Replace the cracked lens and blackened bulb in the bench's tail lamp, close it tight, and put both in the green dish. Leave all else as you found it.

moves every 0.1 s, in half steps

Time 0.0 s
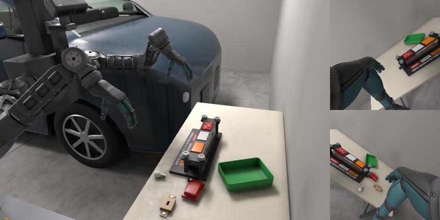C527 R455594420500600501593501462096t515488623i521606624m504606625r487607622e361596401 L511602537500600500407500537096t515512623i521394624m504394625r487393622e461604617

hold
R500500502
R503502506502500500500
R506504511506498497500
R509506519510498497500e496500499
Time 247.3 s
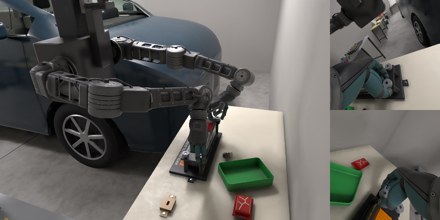C527 R523640424500600500483500402031t515523624i525569625m507570625r489542557e451570408 L553638494500600500600500508031t516477624i524431626m506431625r490457557e508578542

R500500500498404500500t500498500i499506500m500504500r501499505e450470445 L501500506500430500500t499502500i499496500r500503507e538490612
R498500500498394500500i499501500r501499506 L501500504500418500500r500502506
R498498498498392500500r500499505 L500498500500410500500t499499500r500501504
R500500498500394502500i500499500r500499504e427482442 L500502500500406500500m501500500r500500503e512492624
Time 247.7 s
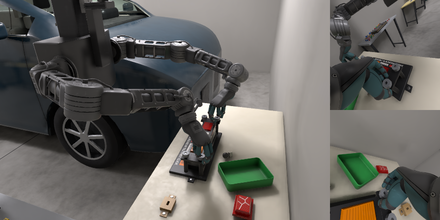C527 R523640424500600499555500417035t515522624i523572625m507572626r490541564e439565396 L553638494500600501578499562035t515478624i523428626m506428625r490460565e514576566

R500498500500394500500m499499500 L498500502500402500500
R500500500500396500500 L500500502500400500500
R500500498500402500500e438494464 L500500502498404500500e491472594
R500500498500410500500 L500500500498412500500
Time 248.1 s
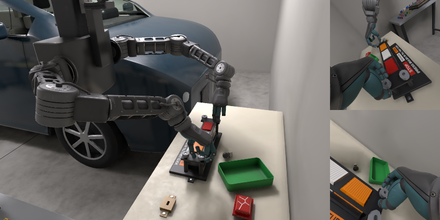C527 R522640424499600500597500474034t515522624i524572625m506571626r490540566e425563387 L553638494500600501521499598035t515478624i523429626m507428625r490460566e514572587

R502498498500418500500 L500500500498420498500
R502500498500426500500 L500500500500426500500
R502498498500434500500 L500500500500432500500e494444513
R502500498500440500500 L500500500500438500500
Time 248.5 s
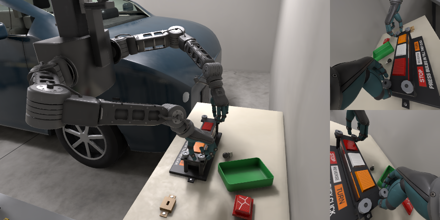C527 R523640424499600500597501525034t515522624i524572625m506571626r490540566e421563385 L553638494500600501470500595035t515478624i523429626m507428625r490460566e512563595

R502500498500444498500 L500500500500442500500e497458494
R500502498500444500500 L500502500500440500500e498492502
R500500500498444500500 L500500500500436500500e502514500
R500500502498436500500 L502500500500428500500
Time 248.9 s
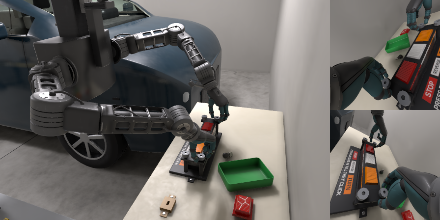C527 R523640424500600500579500561034t515522624i524572625m506571626r490540566e421567385 L553638494500600501433499574035t515478624i523429626m507428625r490460566e512559594

R500500500498430500500 L502496500500420498500
R500502498500420502500 L502498498500408498500e510502454
R500502500498414500500 L502498500500398498500
R500502502498406500500e574520548 L502500500500392498500e511502420
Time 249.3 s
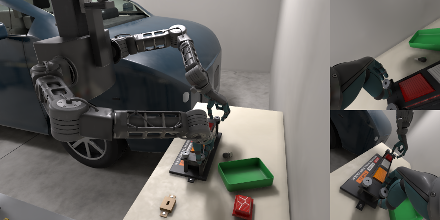C527 R523640424500600500533500595034t515522624i524572625m506571626r490540566e430575390 L553638494500600500401500516035t515478624i523429626m507428625r490460566e514560586

R500502502498402500500 L500500500500388500500
R498502500498398502500 L500500500500388500500e502512403
R498502500498398502500 L498502500502388500500e496510400
R498502500498398500500 L498502500502388500500
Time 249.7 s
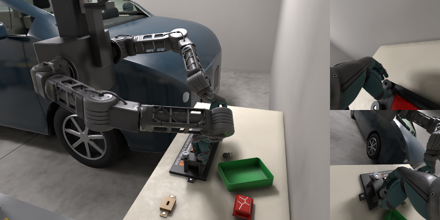C527 R523640424500600501462499592034t515522624i524572625m506571626r490540566e447577405 L553638494501600500419500441035t515478624i523429626m507428625r490460566e514562567

R498502500496400501500 L498500498502390500500e487530407
R498502500496430501500 L498502498500424502500
L498500500500468502500
R499502496496494501500 L498500500500494500500
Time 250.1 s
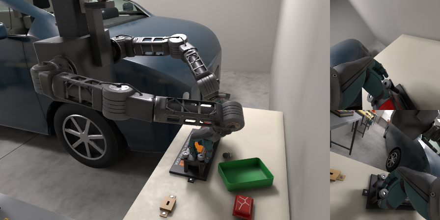C527 R523640425500600501429499570034t515522624i524571625m506571626r490540566e457577419 L553638494500600500453500412035t515478624i523429626m507428625r490460566e513567554

hold
R500502498498500500500m501501500
hold
hold
Rt500505500i500495500m500495500 Lt500495500i500506500m500505500
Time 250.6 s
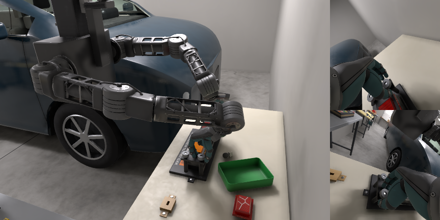C527 R523640424500600500429500570034t515522624i524571625m507571625r490540566e458577420 L553638494500600500453500412034t515478624i523429626m507429625r490460566e513567554

R500502500500502500500
Ri500495500m500495500 Lt500495500i500506500m500505500
R502502500500500500500t500504500i500495500m500495500 Lt500496500i500506500m500505500
Rt500499500i500495500m500495500 Lt500496500i500506500m500505500
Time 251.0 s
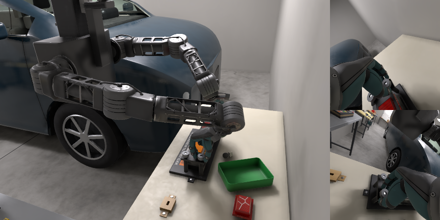C527 R523640424499600500429499570023t515527625i524566626m507565626r490540566e458577420 L553638494500600500453500412022t515472625i524436626m507435626r490460566e513567554

R500502500i500495500m500495500 Lt500501500i500501500m500505500
Ri500494500m499500500 L500502500t500497499i500503499m500501499
R500502498498506498500i500494500m500501500 L500502500500508500500t501490497i499506498m499503498r500500498
R501502496498540498500i500493500 L500502500500544500500t501486496i499508497m499504497r500500497
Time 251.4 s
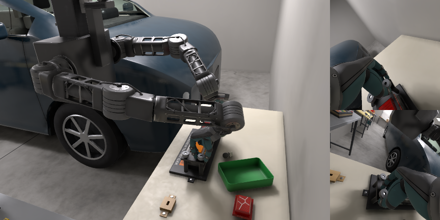C527 R523640425500600500432500573023t515525624i524562626m506564626r490540566e458577419 L553638494500600500448500415020t515472624i524437626m506437625r490460565e513567554

R501504496500578498500t500502500i499496499m500498500e443498415 L500500500500584500500i499507498e511468563
R499504496500598498500t500508499i499495498m500495499r500500499 L500500500500606500500t501487497i499508498m500504499r500500497
R502504498502602498500t501513497i498493497m499492497r500500497e413496401 L502500500500612502500t501486497m500505499r500500497e507468592
R504502497502604498500t501514496i498492497m499491496 L502500502500612502500t501486496i499509497
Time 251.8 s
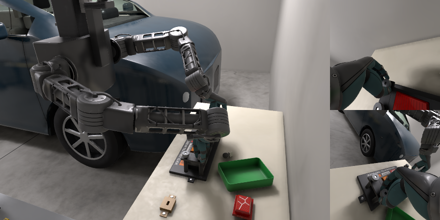C527 R522640425499600500492500600017t516529624i524560626m506564626r490540564e444577401 L553638494500600501404500473019t515471624i524437626m506438625r490460561e515561570

R505502495502604498500r500500497 L502500502500612500500r500500497e496484600
R505500495499600496500t500511497r500500497e419482439 L500500500498610500500
R505500495499594496500 L502500500498606502500
R505500493501588496500r500500497 L502500500498598502500t500487496i498510497r500499498
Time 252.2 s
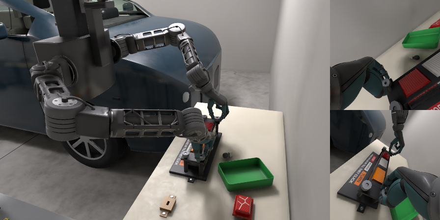C527 R522640425499600500557501582017t516529624i524559625m506564625r490540560e428573388 L553638494500600501412500548019t516471624i525437626m506437625r490460559e513558588

R505500493502580498500e456464476 L502502500500588502500e490496544
R503500493502570498500m500492497r500501497 L502502500500576502500
R503498492500562498500 L502502500498568502500r500499499
R503498492500560498500 L502500500498562502500
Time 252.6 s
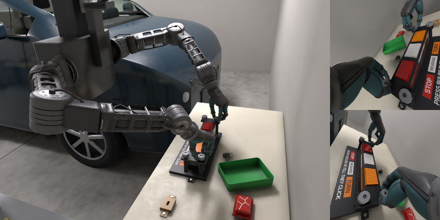C527 R522640425499600500589501547017t516529624i524560625m506563625r490541557e421566385 L553638494500600500450500587019t516470624i525437626m506437625r490458557e512559594

R503498493500560498500t499511497r500501499 L502500498498560500500
R501500494500562498500e496488499 L500500498500562502500r500499499e502556502
R501498494500566498500 L500500500500566502500
R501498492500572500500 L500500500500572502500
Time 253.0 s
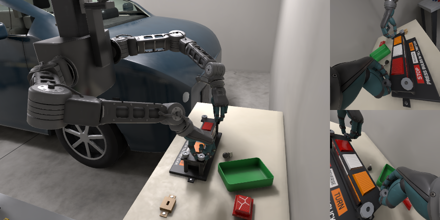C527 R523640425499600500600501503017t516529624i524560625m506563625r490542556e421563385 L553638494500600500493500600019t516470624i525437626m506437625r490457556e512568595

R501500494500578500500 L500500498500578500500
R499500494500588498500e535504517 L500500498500586500500e510534440
R499500494500598498500 L500500498498594500500
R499500494500604500500e564502539 L502500498498598500500
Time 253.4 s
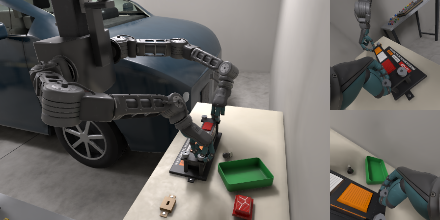C527 R523640425500600501582501443017t516529624i524560625m506563625r490542556e428564389 L553639494500600500553500585019t515471624i525437626m506437625r490457556e514576584

R497500494500608500500 L500500498500598500500e502508387
R497500496500608500500t498510497i499493498m500493498r500501499 L500500498502594500500
R496500499500608500500t498512497e573514558 L500500498502592500500e484490371
R496502499500608502500e568518563 L500500500500586498500
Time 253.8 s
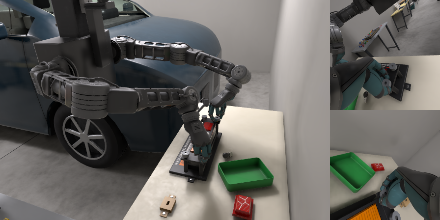C527 R523640424501600500520500402017t515529624i524559626m507563626r490543556e443566399 L553639494499600500594501534019t516471624i525437626m506438625r490457556e513578560

R496502499500608502500 L500500500500580498500
R494502501500584502500t500512497m499492497 L500500498502560498500
R494502501500542500500 L500500498502530498500
R494502503500512500500 L500500500502508498500t499487497
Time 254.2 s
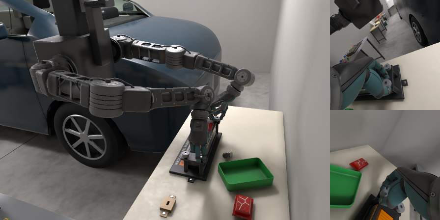C527 R523640424501600500472500404017t515528624i524559626m507563626r490543555e451570409 L553639494500600499600501500019t516471624i525437626m506438625r490457556e507577541

hold
hold
hold
Rt500506499i499497499m500496499 Lt499493498i499505499m500502499
R496502503t499500500i500499500m500499500 L500500500500502500500t500500499i500501500m500501500
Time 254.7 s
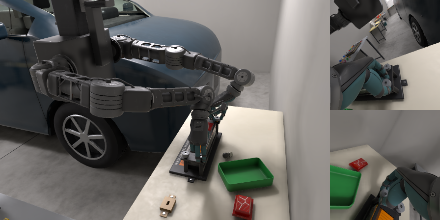C527 R523640424500600499471499404018t515528624i525559626m507563626r490543555e452570409 L553639494500600500600500500019t516471624i525437626m506437625r490457556e507577540

Rt500498500i500502500m500502500 Lt500502500i500498500m500498500
R496502503502492502500t500496500i500504500m500505500 L500500500500494500500t500504500i500496500m500496500
R498502502500456500500t499493500i501513500m500509500r500499503 L500502502502468498500t500507500i499492499m500492499r500501502
R500502502500416500500i500513499m500507500r500498506 L500502502502442498500m500493500r500502506
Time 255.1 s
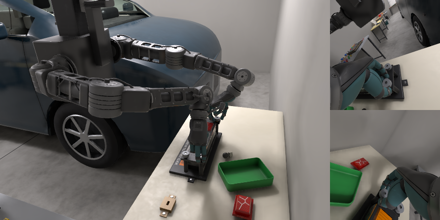C527 R523640424500600500483500401027t515524624i525564626m507568626r490543556e450569407 L553639494500600500600500508028t516475624i525432626m506433625r490457556e509577544

R500500502500396500500t500497500i499511499r500497507 L498500502500424500500t499503500i499496499r500503507
R498500500500392500500i498502500r500498506e437470438 L498498500498416500500r500502506e528496625
R500500500498392500500i499498501m499500500r500499504 L498498500498408500500i500501500r500500504
R500500500498392500500t499501500r500500503 L500500502498404500500r500500503e508490626
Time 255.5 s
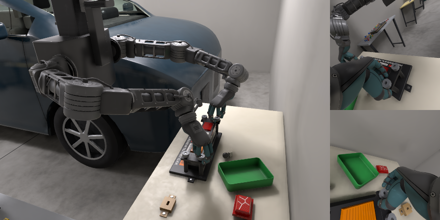C527 R523640424500600500555500417037t516521624i524573626m507572626r490540564e437564395 L553639494501600501579499561035t515478624i524428625m506429625r490460564e514576569

R500500500500394500500i500498500 L500500500498402500500
R498500498500398500500t499501500e432490459 L498500500498402500500
R500500498500406500500t499501500 L498500500498406500500e492470582
R500500498500414500500 L498500502498414500500
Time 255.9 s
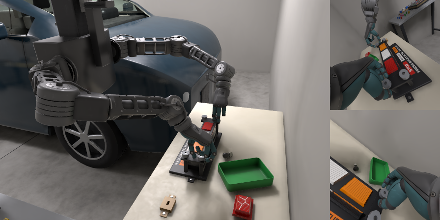C527 R522640425499600500597501475034t515522624i524571626m506572626r490540566e425562387 L553639494501600501522499598035t515478624i524429625m506429625r490460566e513572589

R501500496500424500500 L500498500498424500500
R501502496500430500500e489500495 L500502500500430500500e495452523
R502500498500436500500 L500500500500434500500
R502500498500442498500 L500498500500436500500
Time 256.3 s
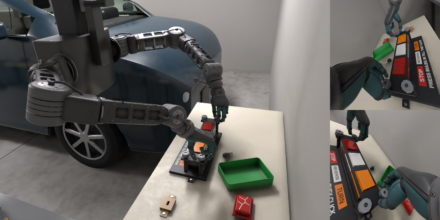C527 R523640424499600500597501526033t515523624i524571626m506572626r490540566e421561385 L553639494501600501471500596035t515478624i524429625m506429625r490460566e512562595

R502500498500444498500t500499500 L498500500500438502500
R500502498498442500500 L500500500500438500500
R500502498498438500500 L502500500500432500500
R500500500500432500500 L502500500500424498500
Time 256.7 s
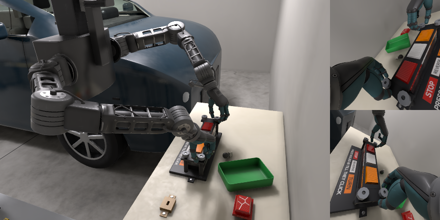C527 R523640424500600500578500563034t515522624i524571626m506572626r490540566e422568385 L553639494500600501432499573035t515478624i524429625m506429625r490460566e512557593

R500500500500426500500 L502498498500412498500
R500500502498416502500 L502500498500402498500
R497504505498408502500e569522545 L500500500500394500500e510508428
R496504503498402500500 L498502502500390500500
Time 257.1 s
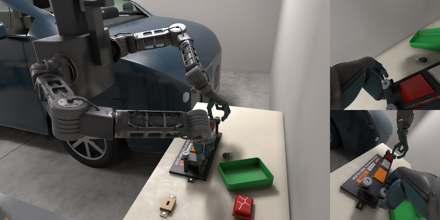C527 R523640424500600500531500595034t515522624i523571625m506572626r490540566e432575391 L553639494500600500401500515035t515478624i524429625m506429625r490460566e514559583

R498504500498400500500 L500500500500388500500e504512402
R498504500498398502500i501500500 L498500498500386500500
R498504500496398503500 L498500498502386500500
R498504500496398501500 L498502500502386502500e488536405
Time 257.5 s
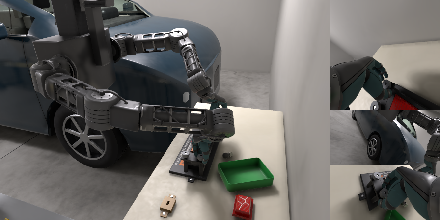C527 R523640424500600502460499592034t515522624i524571625m506572626r490540566e450577408 L553638494500600500421500439035t515478624i524429625m506429625r490460566e514563564

R498504500496416501500 L496502501502408502500
R500504500496454501500m501500500 L496500501500450500500
Ri500501500 L498502500
hold
